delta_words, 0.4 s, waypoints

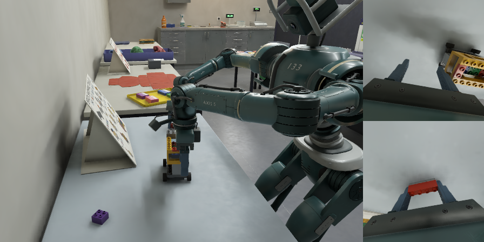R -21 518 1273, -10 94 -33, 95 0 -30, 63. L 7 427 758, -1 100 0, -4 0 100, 72. Base. Camera 533, 0 36 93, 100 0 0

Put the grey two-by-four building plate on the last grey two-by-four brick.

R up 45 near 24 ccw 1 close 10 L right 0 B500500500
